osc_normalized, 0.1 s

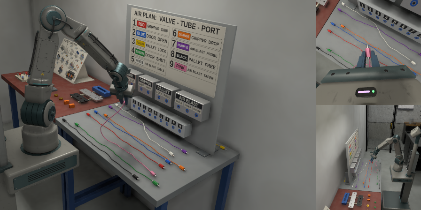R 497 -26 1072, 42 28 -86, 55 -84 -1, 15. Base. Camera -425 -1118 1686, 67 62 -40, 70 -71 8

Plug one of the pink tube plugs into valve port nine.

[0.032, -0.146, -0.023, 0.003, 0.001, -0.088, 1.00, 0.000, 0.000, 0.000]
